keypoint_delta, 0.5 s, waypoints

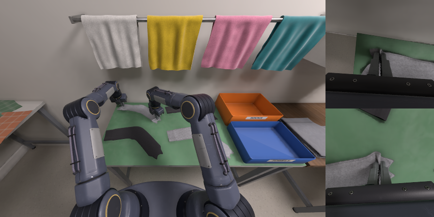R -40 607 512, 5 100 4, 67 0 -74, 3. L -326 605 643, -2 97 26, 100 0 7, 3. Base. Head 0 45. Camera 622, 0 71 70, 100 0 0

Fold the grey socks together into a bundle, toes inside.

R506452482504500496498499503 L505453478494500499503500500 B500500500
